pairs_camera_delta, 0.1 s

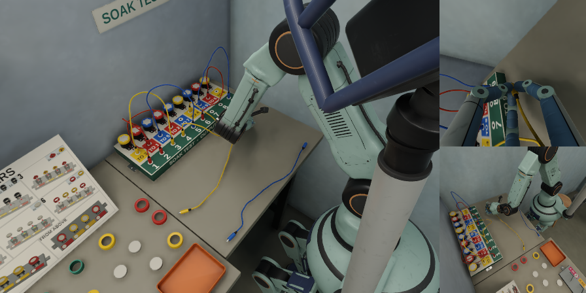R 90 -119 1052, 23 -26 94, -13 95 30, 5, tips 0 -8 145, 10 5 145, -10 5 145. Base. Camera 781, -3 -65 -76

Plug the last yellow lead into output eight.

position x=+1 y=-3 z=-3 rotation rx=+0.0 ry=+0.1 rz=+0.0 grip=+5 thumb thumb_x=+0 thumb_y=+16 thumb_z=-10 index index_x=-24 index_y=-12 index_z=-17 middle middle_x=+24 middle_y=-13 middle_z=-17 | base forward=+0 left=+0 turn_left=+0.0
